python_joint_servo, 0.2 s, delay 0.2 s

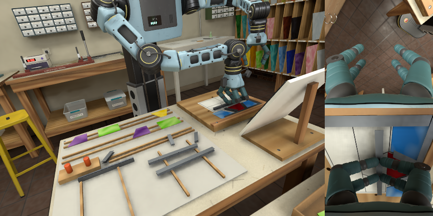R joints 41 -6 -58 66 32 -94 69, 449 57 869, 0 0 -100, 97 -25 0, 0, tips 19 -7 109, 19 9 109, -19 9 109, -19 -7 109. L joints 104 78 -121 118 -96 73 -109, 396 333 980, 0 0 -100, -86 -51 0, 58, tips 19 37 131, 19 -37 131, -19 -37 131, -19 37 131. Torso joints 797. Base. Camera 818 -554 1211, -74 52 -43, 62 77 -13
right.servo_j([0.719, -0.099, -1.019, 1.159, 0.551, -1.646, 1.210])
right.gripper.move(0.000)
right.move_thumb(0.019, -0.007, 0.109)
right.move_index(0.019, 0.009, 0.109)
right.move_middle(-0.019, 0.009, 0.109)
right.move_ring(-0.019, -0.007, 0.109)
left.servo_j([1.817, 1.358, -2.113, 2.067, -1.677, 1.277, -1.897])
left.gripper.move(0.058)
left.move_thumb(0.019, 0.037, 0.131)
left.move_index(0.019, -0.037, 0.131)
left.move_middle(-0.019, -0.037, 0.131)
left.move_ring(-0.019, 0.037, 0.131)
torso.move(0.797)
base.move(0.000, 0.000, 0.000)

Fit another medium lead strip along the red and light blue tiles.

right.servo_j([0.720, -0.110, -1.021, 1.132, 0.546, -1.628, 1.205])
right.move_thumb(0.019, -0.004, 0.106)
right.move_index(0.019, 0.004, 0.106)
right.move_middle(-0.019, 0.005, 0.106)
right.move_ring(-0.019, -0.004, 0.106)
left.servo_j([1.816, 1.357, -2.113, 2.063, -1.675, 1.276, -1.900])
left.move_index(0.019, -0.038, 0.131)
left.move_ring(-0.019, 0.036, 0.131)
